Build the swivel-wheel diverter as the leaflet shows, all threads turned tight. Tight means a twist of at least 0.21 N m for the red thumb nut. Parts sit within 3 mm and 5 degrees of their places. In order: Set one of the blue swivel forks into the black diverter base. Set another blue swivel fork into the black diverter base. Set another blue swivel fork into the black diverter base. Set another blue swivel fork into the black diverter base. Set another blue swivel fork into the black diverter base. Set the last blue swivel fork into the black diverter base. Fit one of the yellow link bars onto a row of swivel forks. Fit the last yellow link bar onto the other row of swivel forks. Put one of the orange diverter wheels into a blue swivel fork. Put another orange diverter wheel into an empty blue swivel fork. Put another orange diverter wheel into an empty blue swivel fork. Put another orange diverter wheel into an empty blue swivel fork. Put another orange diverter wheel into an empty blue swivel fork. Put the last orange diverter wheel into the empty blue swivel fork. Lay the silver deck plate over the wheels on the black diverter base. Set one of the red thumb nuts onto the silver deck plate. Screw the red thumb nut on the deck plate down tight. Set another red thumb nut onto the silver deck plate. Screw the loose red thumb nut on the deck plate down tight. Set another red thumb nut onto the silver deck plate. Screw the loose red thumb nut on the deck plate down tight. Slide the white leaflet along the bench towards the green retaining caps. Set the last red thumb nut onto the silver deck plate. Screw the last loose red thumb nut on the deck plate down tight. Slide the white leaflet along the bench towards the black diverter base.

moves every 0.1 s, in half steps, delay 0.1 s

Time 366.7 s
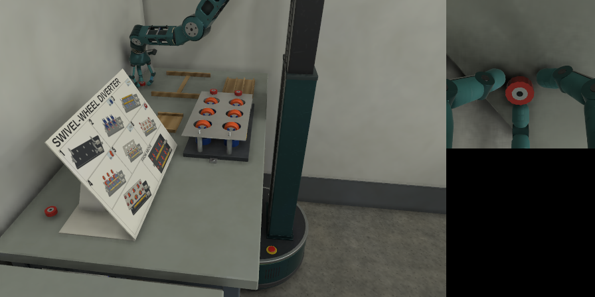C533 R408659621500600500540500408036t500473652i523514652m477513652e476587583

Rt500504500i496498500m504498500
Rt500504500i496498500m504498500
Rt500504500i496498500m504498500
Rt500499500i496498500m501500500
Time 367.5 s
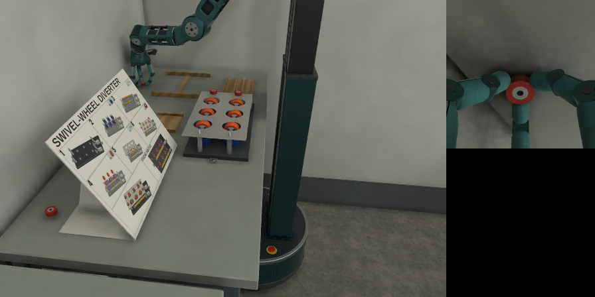C533 R408659621500600500540500408023t500480652i517510652m483510652e476587583

Rm513492493
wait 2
R500498500
R500486500500498500500
R502468498500496500500
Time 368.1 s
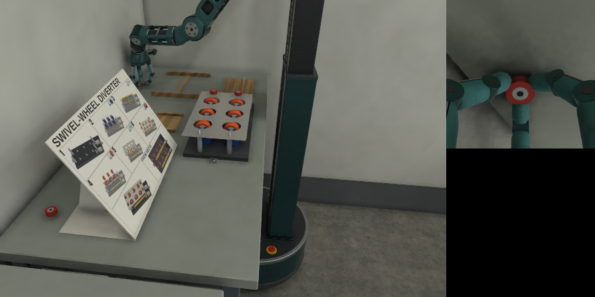C533 R408659621500600500540500408022t500480651i516509651m483510652e476587583

R512458478500490500500
R529460446500482500500
R543468420500474500500t500510496m514491493
R551476406500470498500t500512495i487492492m516490491
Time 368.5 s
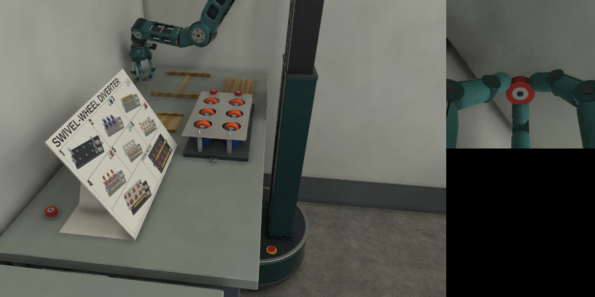C533 R412651614499600500548501412022t500480651i516509651m483510652e482591579

R554480401500466498500t500513494i485491491m518489490
R552482402498462498500t500514494i484491491m519488489
R551482406498462498500m519488489
R549482408500462500500m519488489
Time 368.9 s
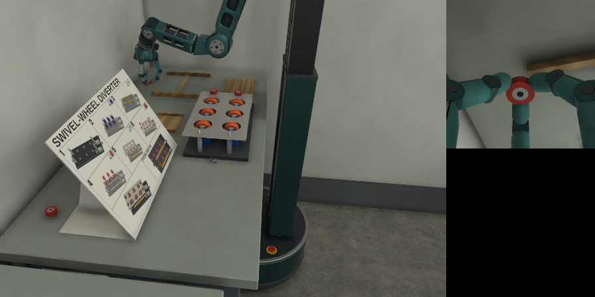C533 R423646594500600500569500427021t500481651i516509651m483510652e497599570

R549482408500460500500
R548484411498460498500
R546484413498460498500m519488489
R543484418498462498500m519488489
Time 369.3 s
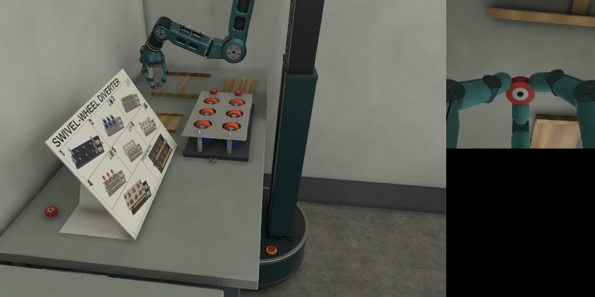C533 R433642575500600501587501450021t500481651i516509651m483510652e511602566

R543484420498462498500m519488489
R543484420498460500500m519488489
R543484420500460500500m519488489
R543484420500462498500m519487489
